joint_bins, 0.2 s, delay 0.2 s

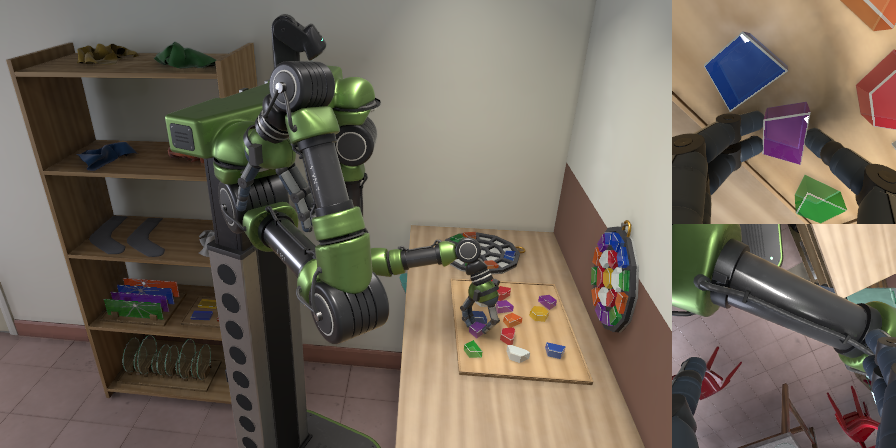R joints 29 79 129 20 115 -14, 232 -345 1447, 0 0 -100, 100 0 0, 126, tips 0 -75 146, 12 74 147, -12 74 147. L joints 21 -7 112 28 -75 142, 454 305 837, -2 -7 -100, 95 -31 0, 32, tips 0 25 146, 12 -24 147, -12 -24 147. Torso joints 644. Base. Camera 754 -1014 1855, -45 76 -46, 87 50 -2

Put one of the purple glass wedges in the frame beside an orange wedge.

128 128 128 128 128 128 255 128 128 128 128 128 128 128 128 128 128 129 134 127 122 131 31 128 128 128 128 129 128 128 128 128 128 128 128 128
